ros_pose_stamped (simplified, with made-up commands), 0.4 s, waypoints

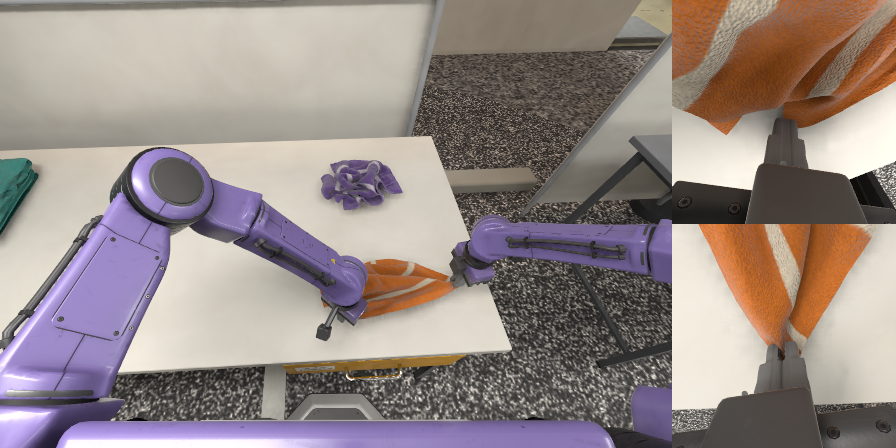R 446 -319 811, 0 0 -100, 98 19 0, 5. L 360 -18 795, 0 0 -100, -63 -77 0, 0. Base. Head 0 54. Camera 122 0 1518, 58 0 -81, 0 -100 0
right_pose: {position: {x: 0.4460, y: -0.3191, z: 0.8114}, orientation: {x: -0.635, y: -0.773, z: -0.001, w: 0.002}}
right_gripper: {position: 0.0047}
left_pose: {position: {x: 0.3602, y: -0.0180, z: 0.7947}, orientation: {x: -0.942, y: 0.337, z: -0.002, w: 0.000}}
left_gripper: {position: 0.0000}
base: {forward: 0.0000, left: 0.0000, turn_left: 0.000}
head: {pan: -0.001, tilt: 0.950}

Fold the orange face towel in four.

right_pose: {position: {x: 0.4460, y: -0.3189, z: 0.8112}, orientation: {x: -0.634, y: -0.773, z: -0.001, w: 0.002}}
right_gripper: {position: 0.0063}
left_pose: {position: {x: 0.3603, y: -0.0181, z: 0.7996}, orientation: {x: -0.937, y: 0.349, z: -0.002, w: 0.000}}
left_gripper: {position: 0.0150}
head: {pan: -0.003, tilt: 0.950}
